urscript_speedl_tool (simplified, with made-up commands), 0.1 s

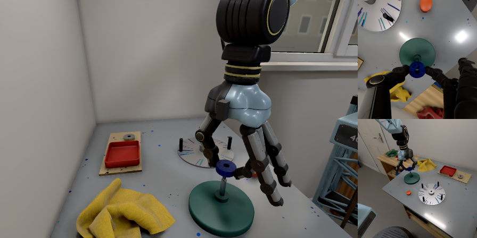R 109 237 331, -1 100 0, 77 1 -63, 33, tips 0 -30 175, 30 106 171, 0 26 178, -30 104 173. Camera 361, 1 38 92, 100 -3 0

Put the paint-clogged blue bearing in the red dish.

speedl(in_tool([-0.003, -0.137, -0.003, 0.00, 0.00, 0.00]), a=5)
rq_move(225)
set_thumb([0.000, 0.000, 0.000])
set_index([0.000, -0.046, 0.025])
set_middle([0.000, 0.000, 0.000])
set_ring([0.000, 0.000, 0.010])
